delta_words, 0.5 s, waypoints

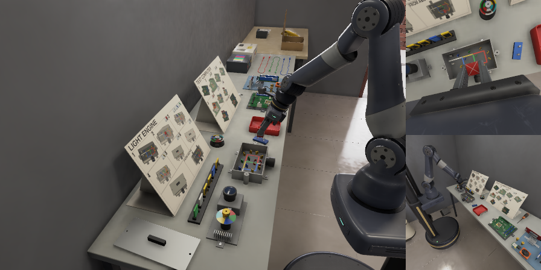R 223 602 996, -41 90 14, 30 -1 95, 25. Base. Camera 771, -1 53 85, 100 2 0

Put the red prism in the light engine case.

R right 1 away 3 tipaway 0 close 25 B502509500
